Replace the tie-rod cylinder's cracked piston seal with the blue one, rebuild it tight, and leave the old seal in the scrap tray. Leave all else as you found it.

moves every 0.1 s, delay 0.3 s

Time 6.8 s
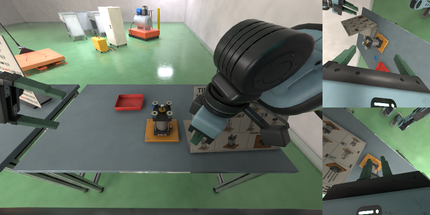C545 R523568284493600505436499423026e599538285 L433552293580559513442581488110e351540223 E500545

R545512516501463500500e532510468
R544511516501461499500
R541508515501459498500
R537505514502458498500
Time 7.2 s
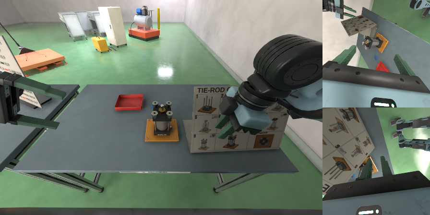C545 R546574292487599501491499400026e618548271 L433552293580559513442581488110e351540223 E500545

R533502513503455497500
R529499511504451496500
R524496510504450496500e505489494
R519494510505451496500e508475491
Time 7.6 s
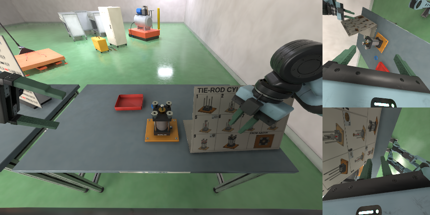C545 R562577297490599495543500410026e627551261 L433551293580559513442581488110e351540223 E500545

R514493508505459497500e507475491
R509494504504471499500e504486493
R504496503503483500500
R502500501501493500500
